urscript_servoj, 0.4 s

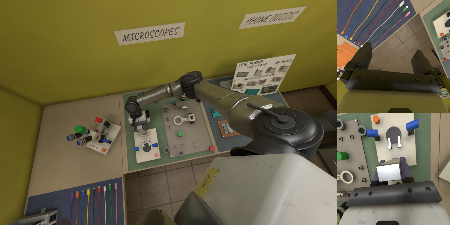R joints 51 25 -82 77 92 -76 -98, 443 -73 911, -45 33 -83, 60 80 -1, 30. L joints 62 85 -74 136 80 -83 51, 325 375 1142, 0 0 -100, 0 -100 0, 94. Torso joints 522. Base. Head -50 69. Camera 196 -43 1645, 23 -28 -93, -77 -64 0
servoj([0.8951, 0.4344, -1.4340, 1.3366, 1.6142, -1.3283, -1.7119]) # right
rq_move(174) # right
servoj([1.0763, 1.4909, -1.2887, 2.3711, 1.3922, -1.4517, 0.8853]) # left
rq_move(0) # left
set_torso([0.522])
set_base([0.000, 0.000, 0.0000])
set_head([-0.8725, 1.1996])

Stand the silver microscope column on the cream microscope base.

servoj([0.8903, 0.4305, -1.4335, 1.3228, 1.6127, -1.3256, -1.7222]) # right
rq_move(254) # right
set_head([-0.8713, 1.1993])
